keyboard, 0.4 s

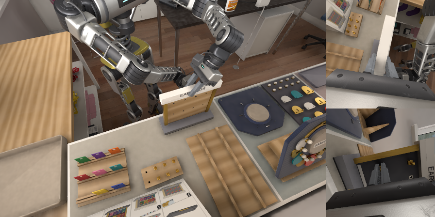R 159 573 426, 53 0 -85, 0 -100 0, 5. L 89 443 376, -47 86 -18, -35 1 94, 26. Base. Camera 1491, -2 83 55, 100 3 0

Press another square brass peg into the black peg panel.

R> a2 w7 x5 L> s1 e1 x26
